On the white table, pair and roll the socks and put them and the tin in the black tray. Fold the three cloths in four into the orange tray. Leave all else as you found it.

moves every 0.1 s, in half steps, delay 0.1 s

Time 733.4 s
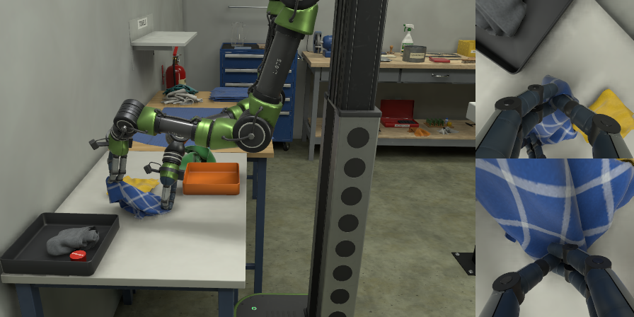C522 R444666566486599500510501599000t500499644i512500646m488500645e527589624 L407636555479598500450489586000t500506646i512495648m488496647e512587524

R510506502
hold
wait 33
L502498500
R508506502 L504498496500502500500
R512506500 L510498492500504500500
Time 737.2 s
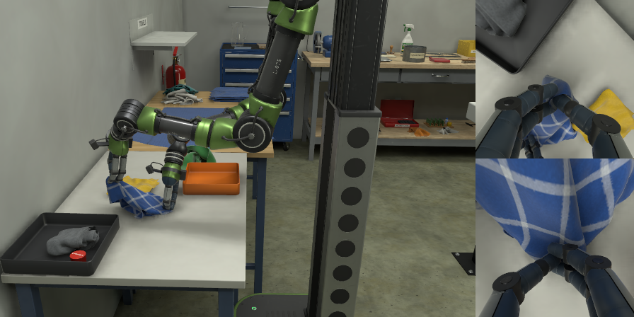C522 R445666566486599500510501599000t500499644i512500646m488500645e528590625 L407636555479598500450489586000t500506646i512495648m488496647e512587524

R516506500 L514498484500506498500
R520506500 L520498478498510498500
R522506500 L524498474498512498500
R524506498 L526498472498512498500
R526506498 L525498470498512498500
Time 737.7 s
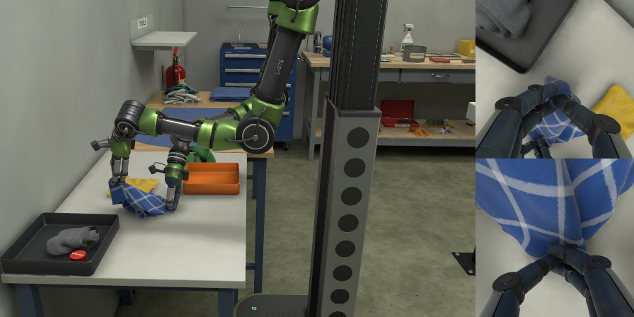C522 R448666566486599500510501599000t500499644i512500646m488500645e530590625 L410636551480598501455490589000t500506646i512495648m488496647e514588523

R528506498 L525498470496512498500
R526506500 L528500472496514498500
R526506500 L528500472498514496500
R526506500 L528500472498514496500
R526506500 L528500472498514496500
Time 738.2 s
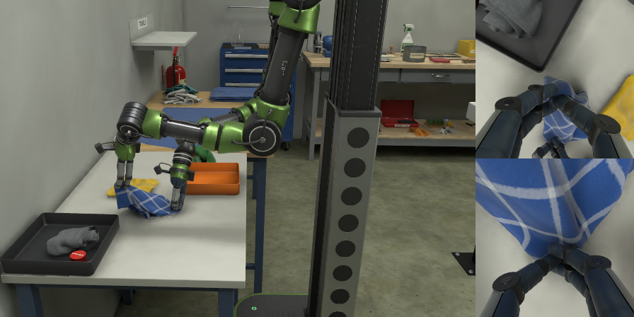C522 R453666565486599500510501599000t500499644i512500646m488500645e534590627 L416636544483598501464493593000t500506646i512495648m488496647e518588521

R526506498 L530504474496516496500
R526506498 L530504474496516496500
R526506498 L530504476498518494500
R526506500 L530504476498518494500
R526506500 L530506476498518494500
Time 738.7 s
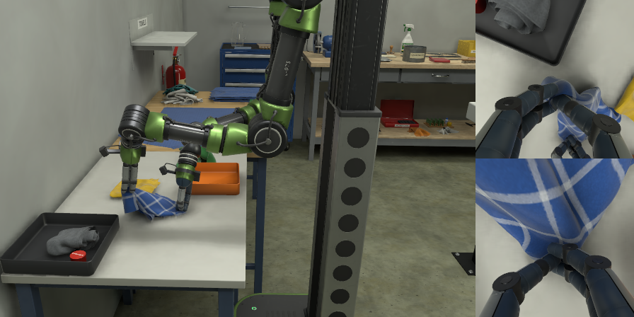C522 R457666564486599500510501599000t500499644i512500646m488500645e536590628 L422637539485599501475496597000t500506646i512496648m488496647e520589520

R526506500 L530506474498518494500
R526506500 L530506476498518494500
R526506500 L530508476498518494500
R526506500 L530510478498520492500
R526504500 L530512478498520492500
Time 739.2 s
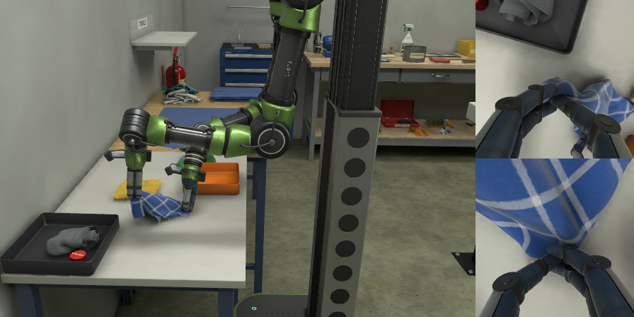C522 R462666564486599500510501599000t500499644i512500646m488500645e539590631 L428639533490600501489498599000t500506646i512496648m488496647e522589519

R526504500 L530514480498522490500
R526506500 L530514482498522490500
R526506500 L528514482498522490500
R524506500 L526514482498518490500
R520506502 L524512486498516492500
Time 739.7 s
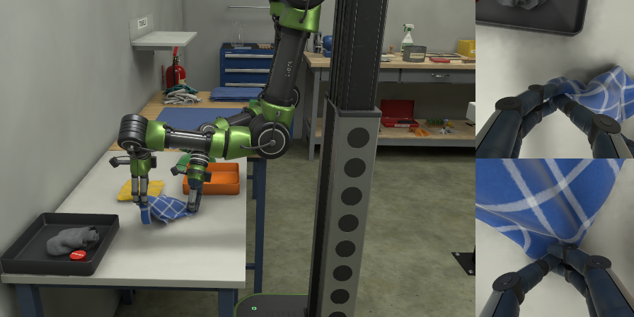C522 R466666563486599500510501599000t500499644i512500646m488500645e542590633 L434642529497600501505499600000t500506646i512496648m488496647e521589518

R516506502 L518508490498512494500
hold
R508506502
hold
L502500500
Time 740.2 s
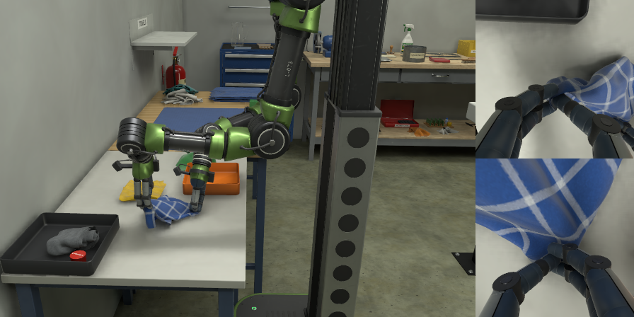C522 R468666563486599500510501599000t500499644i512500646m488500645e542590633 L436643527500600500510500599000t500506646i512496648m488496647e521589518

hold
hold
hold
L502498500
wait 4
R504504502t500514491i500488493m500490494 L502496502
R506500504t500499498i500503498m500504499 L502492504
R506492504t500483501i500513500m500514501 L506482508
R506482504t500482501i500518500m500520501 L510470516
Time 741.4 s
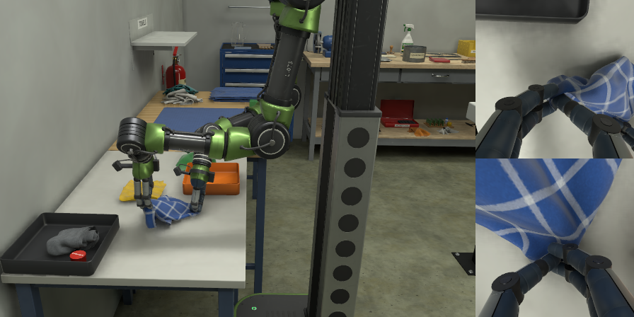C522 R468666563486599500510501599000t500497644i512502646m488502645e543590634 L437643528500600500510500600000t500506646i512496648m488496647e521589518

R506470502t500480502i500516501m500519502 L516458524500498500500
R510466504i500513501m500513501 L520450530
R514464508 L523446532500496500500
R520468512m500502500 L523446534
R524470516500500502500i500502500 L523446536500496500500
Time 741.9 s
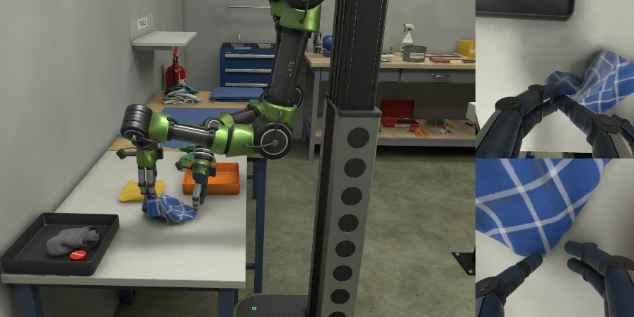C522 R469660564486599500510501599028t500476645i512521647m488522647e545590635 L439635532500600500509500600000t500506646i512496648m488496647e524589519

R526472518 L523446536
R528472518500500502500 L525446538502496498500
R528474518500500502500 L525448538502496498500
R528474518 L527450538500494500500
R528474520500500504500 L529452540500494500500
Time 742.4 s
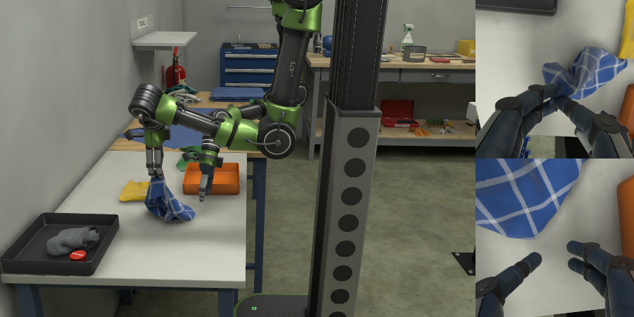C522 R475654567485599500510501599030t500476645i512523647m488523647e550589640 L444623540500600500506500600000t500506646i512496648m488496647e526590520

R528474522 L531454539500494500500
R528474522500500504500 L531454541
R526474522500500504500 L531454541500494500500
R524476522500500504500 L529454542
R522478522502500504500 L527460536500494500500
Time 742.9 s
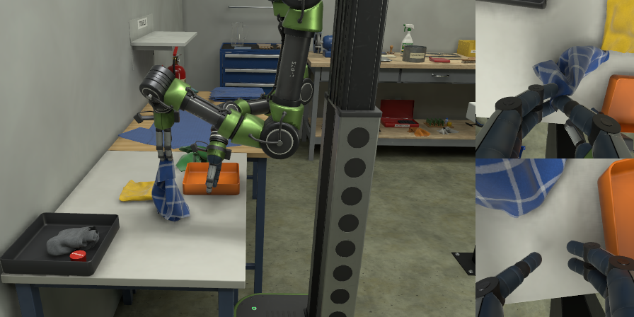C522 R480649571482598500510502599030t500476645i512523647m488523647e556587646 L450613548500600500502500600000t500506646i512496648m488496647e529590521

R520482518502500504500 L523466532
R516486512 L516476522502496500500
R510492506 L510484514
R506496504 L506492506
hold
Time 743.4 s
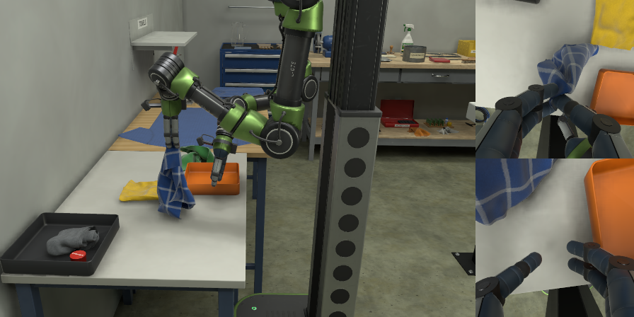C522 R484645575480598501510501599030t500476645i512523647m488523647e560586650 L454607554500600500498500600000t500506646i512496648m488496647e530590521

hold
hold
hold
hold
hold
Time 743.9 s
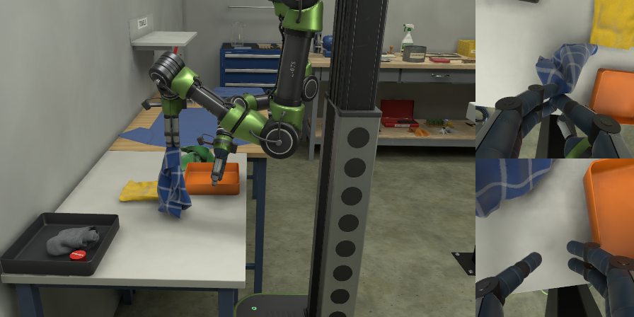C522 R484645575480598501510501599030t500476645i512523647m488523647e560586650 L454607555500600500498500600000t500506646i512496648m488496647e530590521

hold
hold
hold
hold
hold
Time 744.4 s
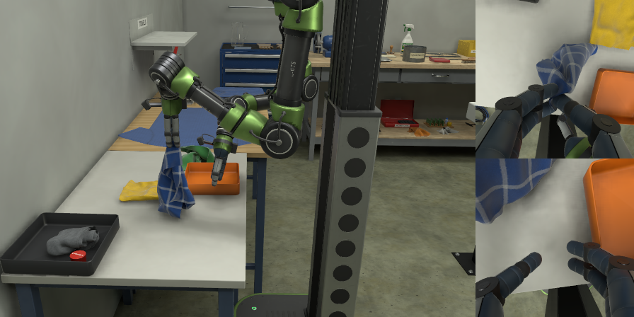C522 R484645575480598501510501599030t500476645i512523647m488523647e560586650 L454607555500600500498500600000t500506646i512496648m488496647e530590521

hold
hold
hold
hold
hold
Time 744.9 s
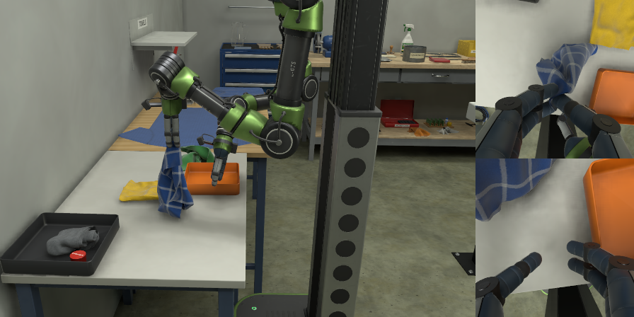C522 R484645575480598501510501599030t500476645i512523647m488523647e560586650 L454607555500600500498500600000t500506646i512496648m488496647e530590521

hold
hold
hold
hold
hold
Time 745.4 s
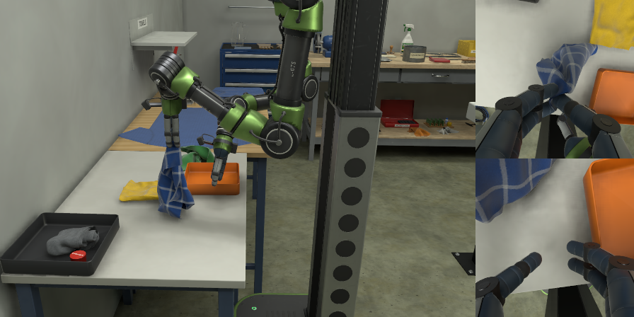C522 R484645575480598501510501599030t500476645i512523647m488523647e560586650 L454607555500600500498500600000t500506646i512496648m488496647e530590521

hold
hold
hold
hold
hold
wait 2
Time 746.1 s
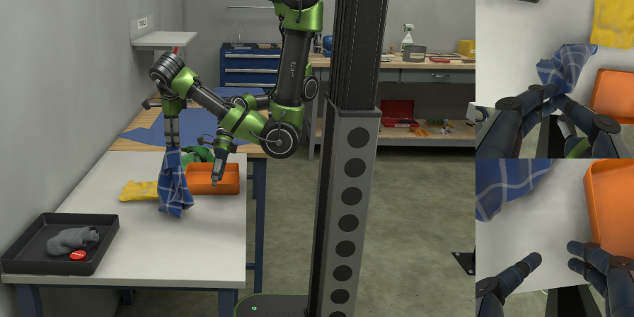C522 R484645575480598501510501599030t500476645i512523647m488523647e560586650 L454607555500600500498500600000t500506646i512496648m488496647e530590521

hold
hold
hold
hold
hold
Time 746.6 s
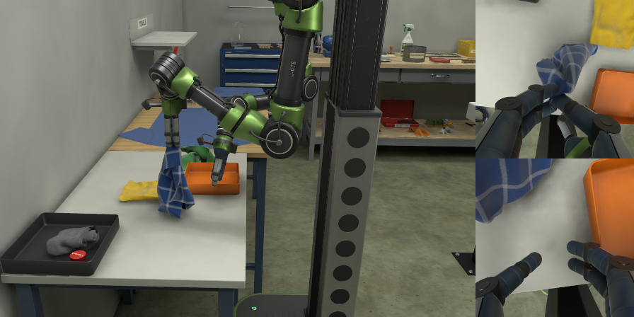C522 R484645575480598501510501599030t500476645i512523647m488523647e560586650 L454607555500600500498500600000t500506646i512496648m488496647e530590521

hold
hold
hold
hold
hold
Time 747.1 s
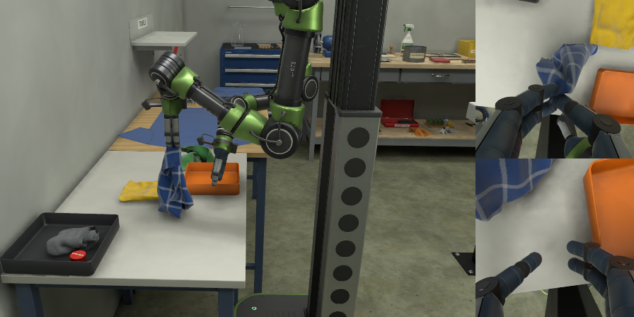C522 R484645575480598501510501599030t500476645i512523647m488523647e560586650 L454607555500600500498500600000t500506646i512496648m488496647e530590521

hold
hold
hold
hold
L504498500500498500500
L504500500500496500500
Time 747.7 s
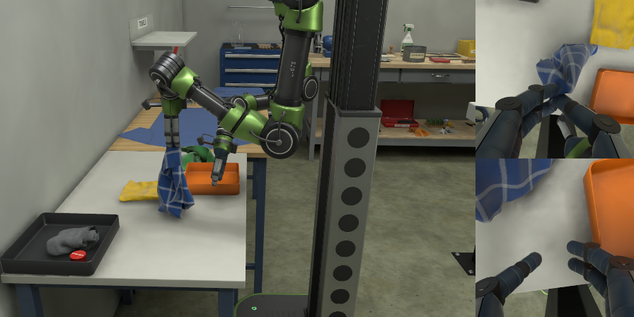C522 R484645575480598501510501599030t500476645i512523647m488523647e560586650 L454607555500600500498500600000t500506646i512496648m488496647e530590521

L506500500500490500500
L508502500500482500500
L510502502500474500500
L512504502500470500500
L512504502500466500500
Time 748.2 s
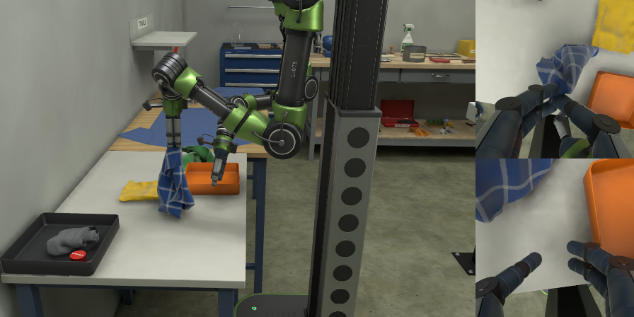C522 R484645575480598501510501599030t500476645i512523647m488523647e560586650 L455607555500600500489500599000t500506646i512496648m488496647e532590521

L514506502498466500500
L514508502498464500500
L512508504500464500500
L512512504500464502500
L512514504500464502500
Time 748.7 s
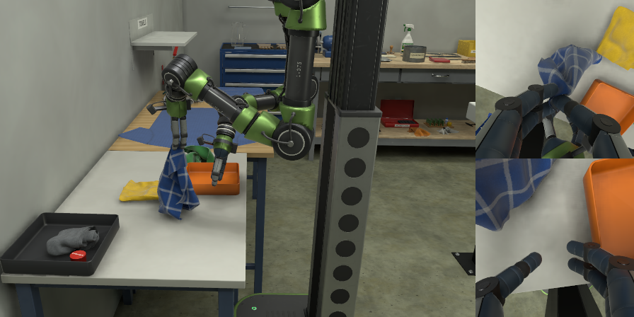C522 R484645575480598501510501599030t500476645i512523647m488523647e560586650 L457609555501600500464500593000t500506646i512495648m488496647e538590519

L512516502500464500500
L510516502500466500500
L510514502500468500500
L508512504500474502500
L506508502500480502500
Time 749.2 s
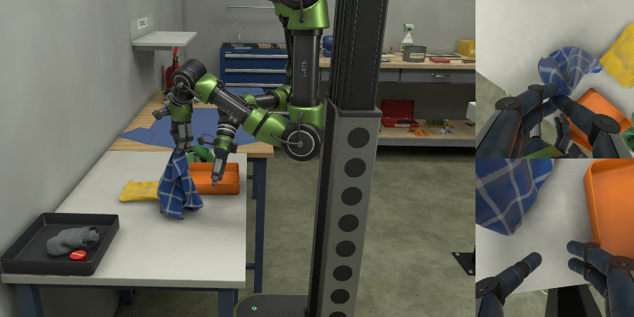C522 R484645575480598501510501599030t500476645i512523647m488523647e560586650 L459612556501600500440501580000t500506646i512495648m488497647e545590517

hold
L504502500500494500500
L502500500
hold
hold
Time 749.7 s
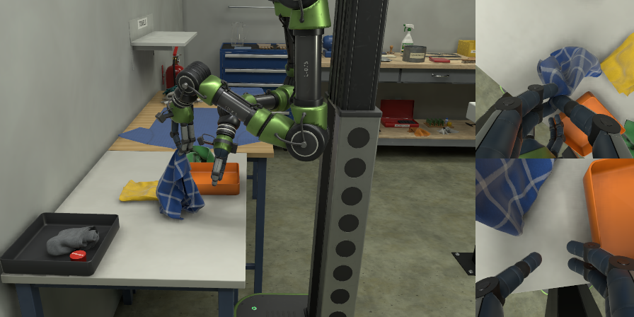C522 R484645575480598501510501599030t500476645i512523647m488523647e560586650 L460613556500600500434500575000t500506646i512495648m488497647e546590516

hold
hold
hold
hold
hold
